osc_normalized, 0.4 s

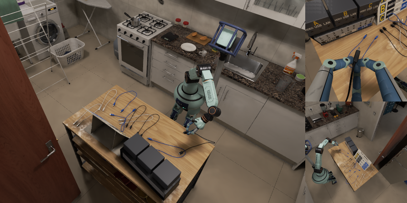R 535 310 259, 53 -37 -76, -79 -53 -30, 4, tips 0 -15 145, 4 7 143, -5 6 144. Base. Camera 1502 632 1574, -57 -40 -72, -62 78 6

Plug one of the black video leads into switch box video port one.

[-0.004, 0.003, 0.549, 0.285, -0.184, 0.131, 1.00, 0.000, 0.007, -0.004, 0.000, 0.000, 0.000, 0.000, 0.000, 0.000, 0.000, 0.000, 0.000]
